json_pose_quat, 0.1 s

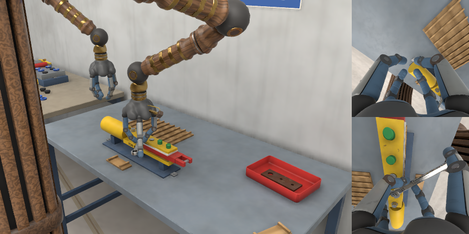R 421 40 133, 2 5 -100, -77 64 2, 12, tips 0 -14 178, 117 -2 177, 0 17 178, -129 0 171. L 513 423 207, 0 0 -100, 100 2 0, 34, tips 0 27 179, 27 0 179, 0 -27 179, -26 0 179. Base. Camera -339 -927 735, 65 65 -38, 71 -71 0
{"right": {"position": [0.421, 0.040, 0.133], "rotation": [0.017, -0.425, 0.905, 0.018], "gripper": 0.012, "thumb": [0.000, -0.014, 0.178], "index": [0.117, -0.002, 0.177], "middle": [0.000, 0.017, 0.178], "ring": [-0.129, 0.000, 0.171]}, "left": {"position": [0.513, 0.423, 0.207], "rotation": [0.002, 0.700, 0.714, 0.000], "gripper": 0.034, "thumb": [0.000, 0.027, 0.179], "index": [0.027, 0.000, 0.179], "middle": [0.000, -0.027, 0.179], "ring": [-0.026, 0.000, 0.179]}, "base": [0.000, 0.000, 0.000]}

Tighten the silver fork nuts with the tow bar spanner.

{"right": {"position": [0.416, 0.046, 0.133], "rotation": [0.018, -0.373, 0.927, 0.017], "gripper": 0.000, "thumb": [0.000, 0.005, 0.165], "index": [0.116, 0.000, 0.177], "middle": [0.001, -0.016, 0.156]}, "left": {"rotation": [0.001, 0.700, 0.714, 0.000], "thumb": [0.000, 0.027, 0.178], "index": [0.027, 0.001, 0.179]}}
